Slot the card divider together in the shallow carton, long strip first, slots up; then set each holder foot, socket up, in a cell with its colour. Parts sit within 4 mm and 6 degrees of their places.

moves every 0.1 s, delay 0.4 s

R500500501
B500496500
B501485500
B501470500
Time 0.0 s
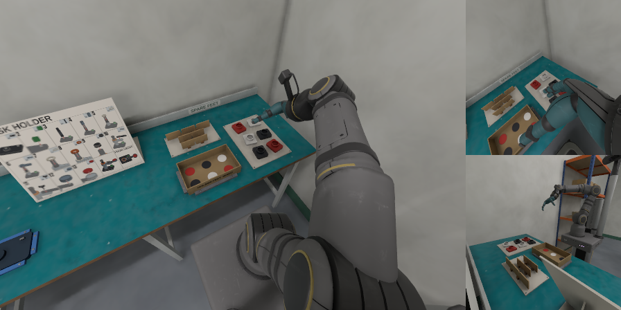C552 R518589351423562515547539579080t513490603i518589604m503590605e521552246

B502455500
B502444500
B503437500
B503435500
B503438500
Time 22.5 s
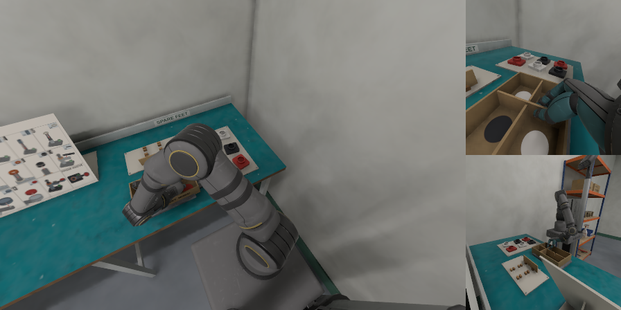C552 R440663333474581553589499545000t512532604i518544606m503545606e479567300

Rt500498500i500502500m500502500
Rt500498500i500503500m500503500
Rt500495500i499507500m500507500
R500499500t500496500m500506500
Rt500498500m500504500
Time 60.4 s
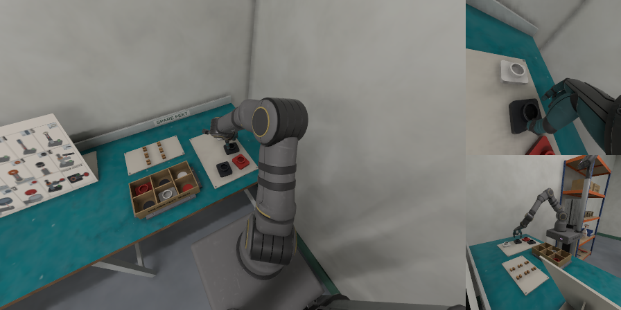C552 R496658387500600500550500587031t513509604i513570606m505537562e519561314

R501511501499501501500
R500516501
R500516501t500503500i500498500
R500512501t500506500i500496500
R500507500i500496500
Rt500505500i500495500
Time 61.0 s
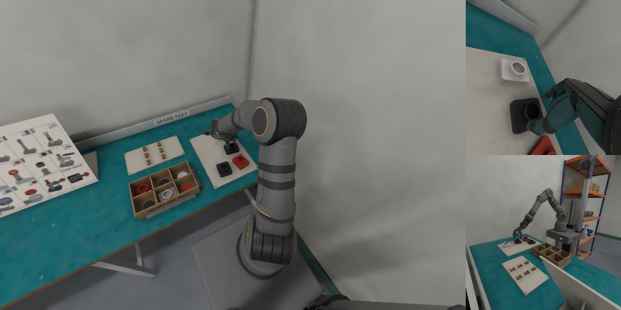C552 R496660388500600500550500587031t513509604i513570606m505537562e519562315

Rt500504500i500495500
Rt500504500i500494500
Rt500499500i500494500
Rt500503499i500495499
Rt501511498i501489497m500500498
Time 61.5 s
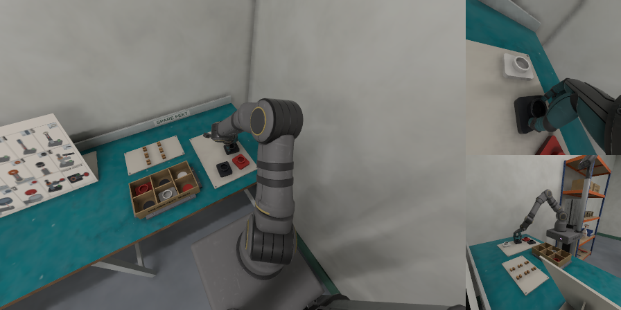C552 R496665388499600499550501586023t513515605i513565606m505537562e519564317

Rt501519496i502483495m500500497
Rt502520495i503482495
Rt502520495m500500497
Ri502482495
Rm500500497
R500497501
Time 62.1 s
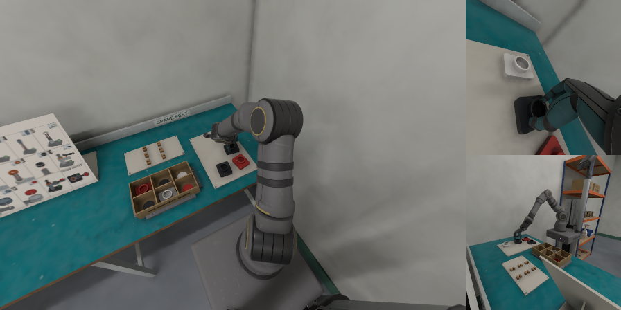C552 R496665388499600499550501586019t513516604i513560605m505537560e519564317

R500485500
R498470499m500500498
R489455492501499500500
R476452484501498500500
R461462474500497500500m500501498
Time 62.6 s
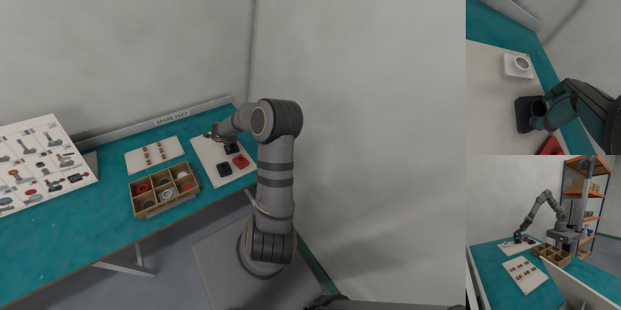C552 R496664388499600499550501586019t513517604i512560605m505537556e519564317

R450478467500497500500
R443492463500497500500
R440497461500497500500
R440499461500497500500
R440499461500497500500
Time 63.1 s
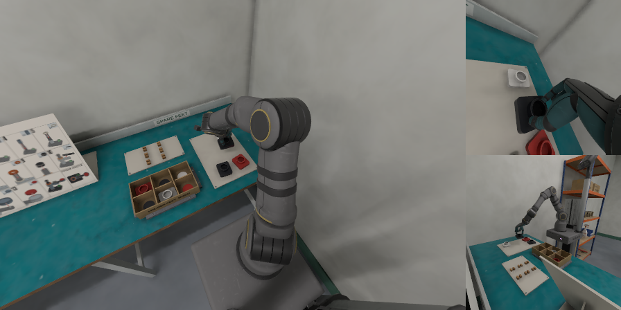C552 R487648382499600500549500587019t513517604i512560605m505537554e518557308

R441499461500497500500e478509508
R440499461500496500500
R441500461500496500500
R441500461500496500500t500520495
R441501461500497500500
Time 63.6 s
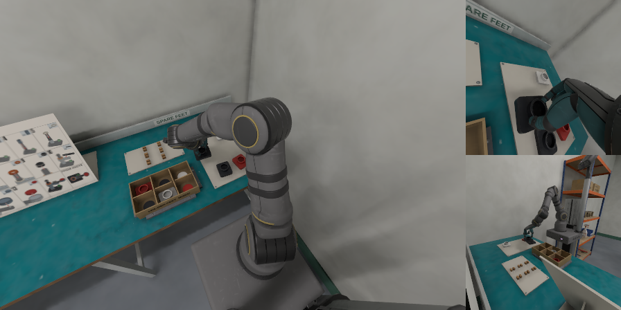C552 R462648365500600501545499590020t513517604i512560605m505538553e509556306

R443502462500497500500
R452506468
R464509476500498500500
R480508487
R491503494500499501500
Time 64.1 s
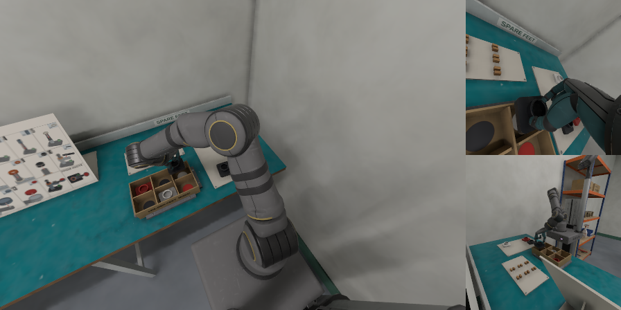C552 R436648349500600501540499592019t512517604i512560605m505538553e497562310

hold
R501498500
hold
R501499501
R502504501500499504500
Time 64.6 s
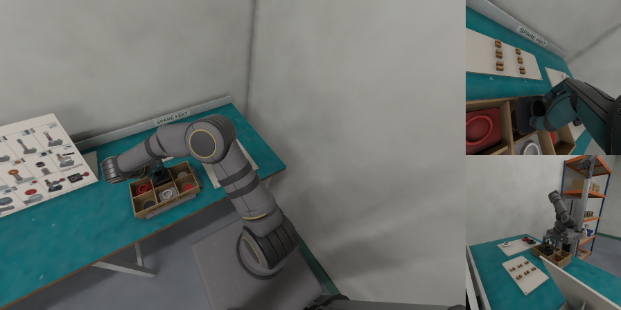C552 R424651340500600501538499593019t512517604i512560605m505538553e487569311

R503510500500498507500
R503519500
R502524500
R501527500500500501500
R501527500t501515497i502486497
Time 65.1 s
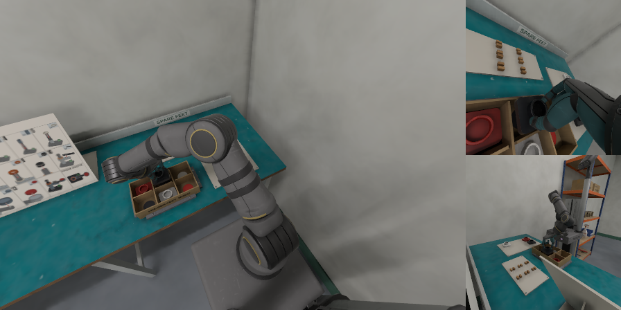C552 R424652341498600501537500593019t512517604i512560605m505538553e487569311

R501519500t500505499i501495499
R501511500t500499500i500501500
Rt500499500i500501500
Rt500498500i500501500
Rt500498500i500502500
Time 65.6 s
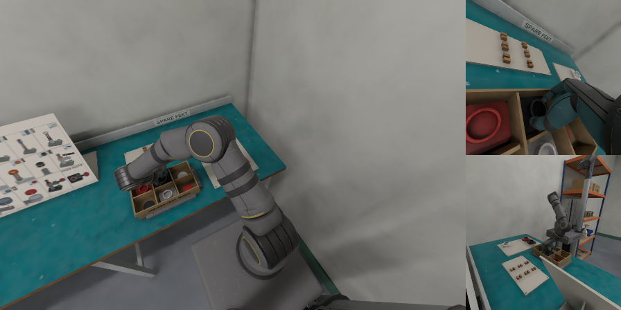C552 R424663340494600501536501593020t512517604i512561605m505538553e486571313

Rt500497500i500503500
Ri500503500
R501497500m500499504
R501485500t501500500m500500505
R502471502t501498500i500502500m500500505
R508458510t501497500i501504500m500500505
R517455520500501500500m500499504
R530466534500503499500i500502500
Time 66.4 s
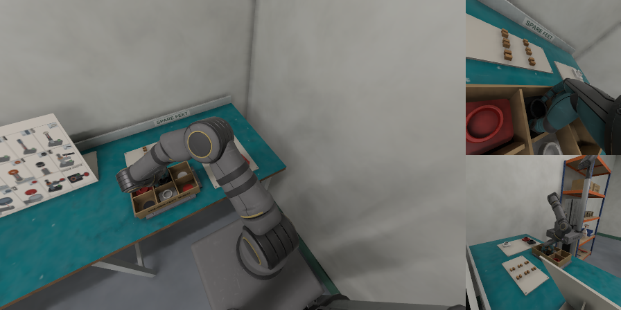C552 R424665340494600501536501593027t512512604i512566605m505537554e485573313

R539481545500504499500m500500502
R544494552500504498500
R545498554499504498500
R546499554500504499500
R547499554500504499500
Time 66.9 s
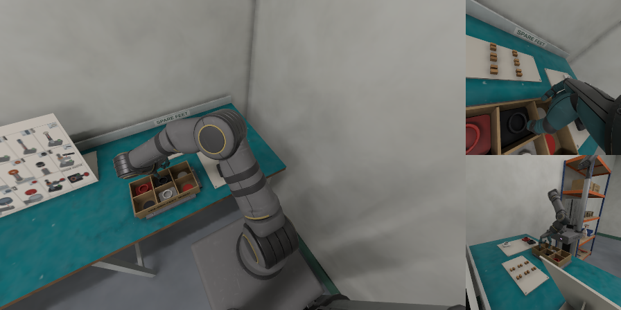C552 R429650346493600501537501593031t513510604i513569605m505536561e493565311

R547500553500504499500
R546500553500504498500
R545500553500504498500
R546500554500504499500
R546501554500504499500
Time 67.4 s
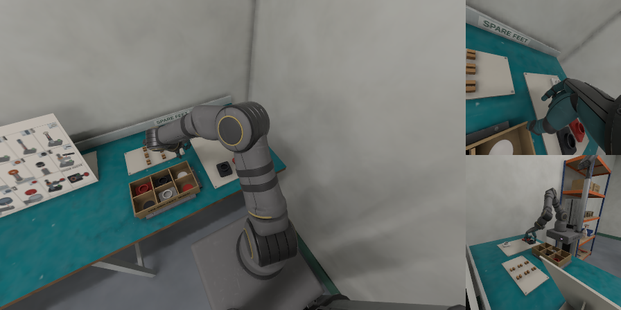C552 R448648368496600501543501590031t513509604i512570605m505537562e503563313

R546502553500504499500
R544508552500504498500
R542515548500504499500
R532523537500503499500
R521526524
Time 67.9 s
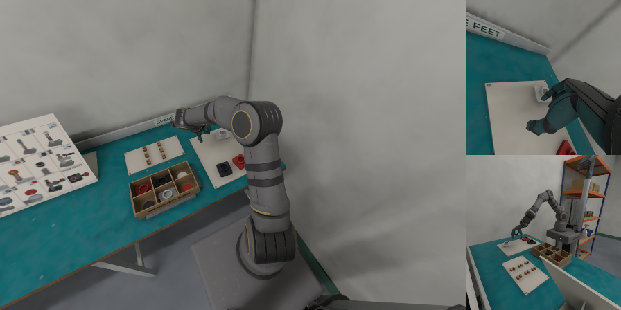C552 R467649391498600500548501588031t513509604i512570605m505537562e510566319

R509519511
R503510504
hold
R500500500
R500500500500501500500
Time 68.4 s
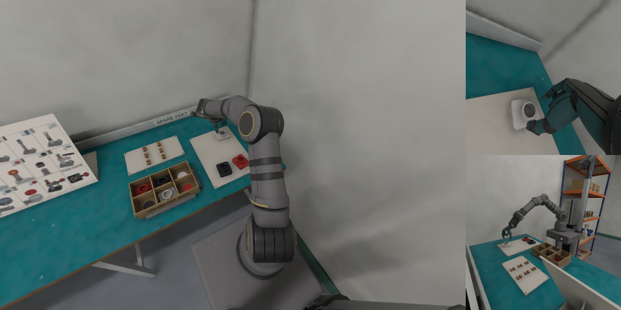C552 R483655409499600500552501585031t513509604i512570605m505537562e513575327

hold
hold
R500505500
R500511501500501499500
R500516501
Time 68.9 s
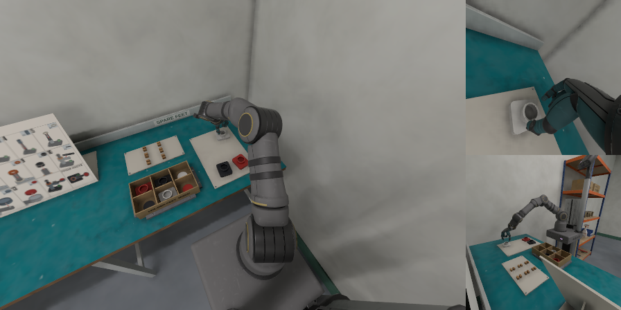C552 R484658410500600500553500585031t513509604i512570605m505537562e513577328

R500516501t500503500i500497500
R500512500t500505500i500495500
R500507500t500505500i500495500
Rt500505500i500495500
R501501500t500504500i500495500
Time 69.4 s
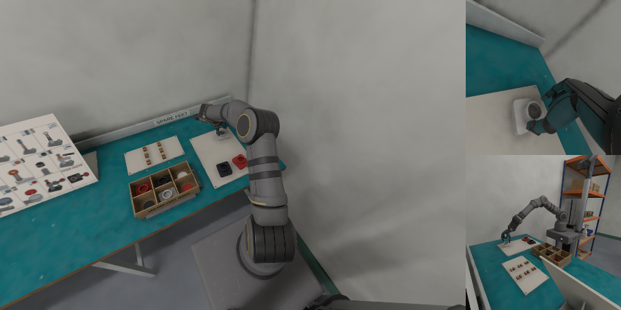C552 R484662410501600500554500584031t513509604i512570605m505537562e512579329

Rt500504500i500495500
Rt500499500i500497500
Rt500506499i501493499m500500499
Rt501514497i502487497m500500497
Rt501520495i502482495
Rm500500497
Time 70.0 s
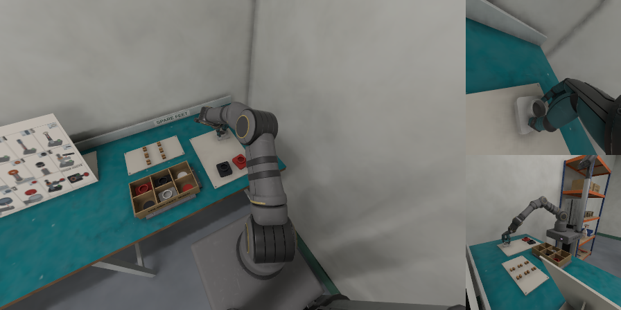C552 R484664410501600500554500584022t513515605i512562606m505537562e512580330

Rt501519496i502481495m500500497
hold
Rm500500497
R500497500
R500485500
R499469498m500500498
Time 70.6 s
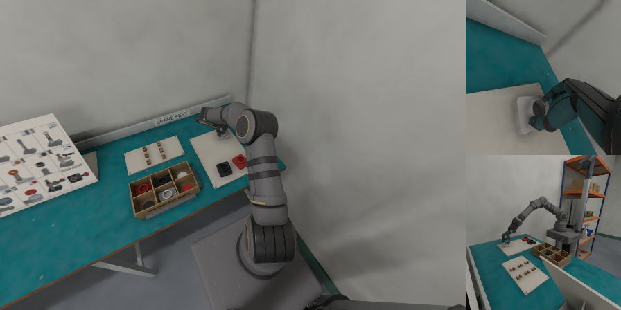C552 R484664410501600500554500584019t513517604i512560605m505537558e512580330

R492455489500499501500
R484450476500497501500
R473462461500496500500m500501498
R466478450500496500500
R460492443500495500500
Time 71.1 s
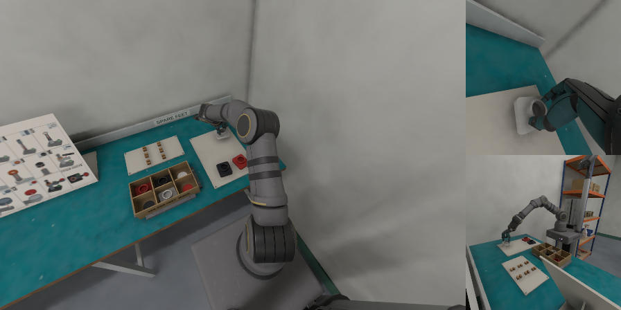C552 R484659410501600500554500584019t513517604i512560605m505537555e512579329

R460497441500496500500e491482481
R459498441500495500500e489485482
R459499441500495500500
R459499441499495500500
R459499441499495500500
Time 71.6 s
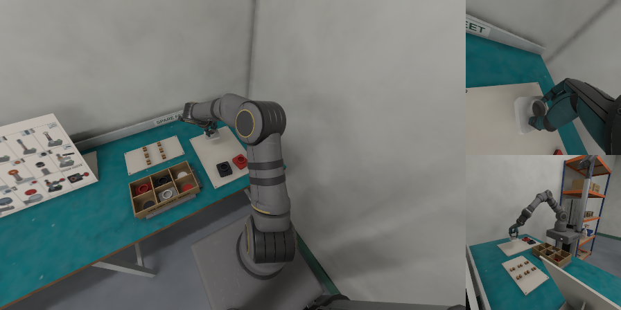C552 R471647392500600501549500587020t513517604i512560605m505538553e512566319

R460500442499496500500
R461502444500495500500
R467506452500496500500
R475509463500497500500
R486507479
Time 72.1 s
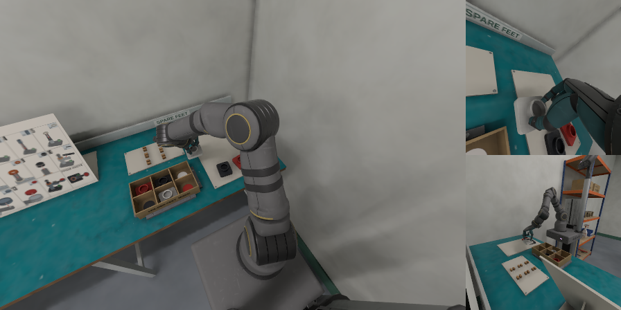C552 R454648367500600501542499591020t513517604i512560605m505538553e506561312

R494504491
hold
hold
hold
hold
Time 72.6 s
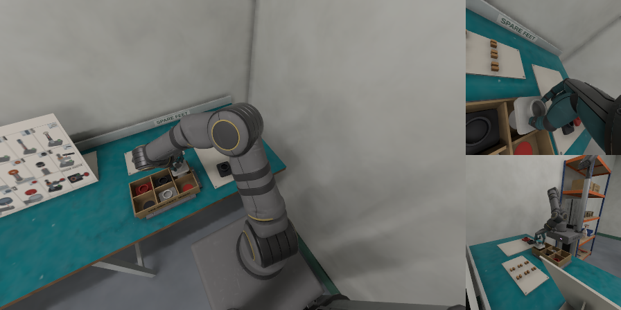C552 R442651350500600501538499592020t513517604i512560605m505538553e499561309

hold
R502506500500498502500
R502515501500497504500
R503523501
R501525501
R501525500500499501500
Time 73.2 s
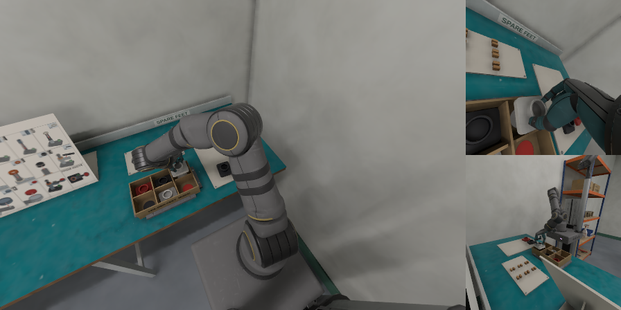C552 R442651350500600501538499592020t513517604i512560605m505538553e498561310

R500524500t501515497i502486497
R501517500t500505499i501495499
R501509500t500499500i500501500
Rt500499500i500501500
Rt500498500i500501500
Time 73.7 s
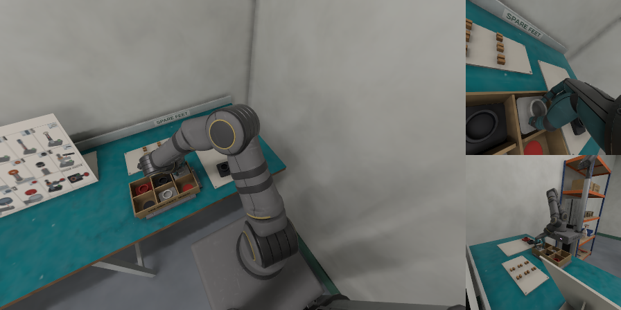C552 R442660350497600501536501593020t513517604i512560605m505538553e497564312

Rt500498500i500502500
Rt500496500i500504500
Rt500497500
R500497501t500499500m500499504
R500486501m500500505
R501472501500501500500t500498500i500502500m500500505
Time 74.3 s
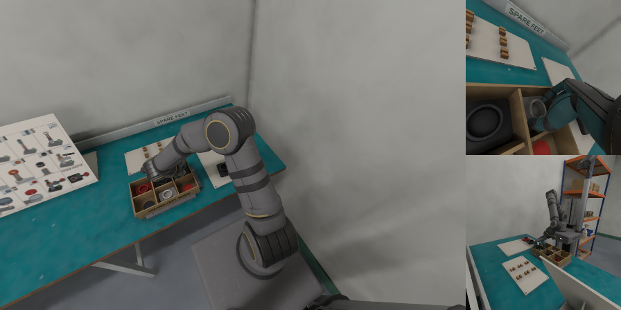C552 R442664350496600501535500594024t513514605i512564605m505538553e496566314

R506462501500504500500t500497500i500503500m500500505
R512461503499509500500m500500504
R522470506499515500500m500499504
R531480509499520500500
R537490510499523499500
